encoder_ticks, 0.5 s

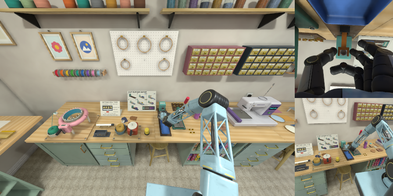R joints 17 66 31 105 8 -49 -124, 917 114 96, 88 9 -46, -10 100 0, 38, tips 0 -33 178, 30 50 179, 0 28 180, -30 -23 130. Torso joints 599. Base. Camera 27 213 966, 80 9 -59, 12 -99 0
2236,2796,2405,3241,2143,1485,634,38,0,-33,178,30,50,179,0,28,180,-30,-23,130,599,0,0,2048

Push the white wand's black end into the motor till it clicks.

2235,2796,2405,3240,2143,1485,634,152,0,-92,176,30,123,158,0,91,178,-30,117,163,599,0,0,2048
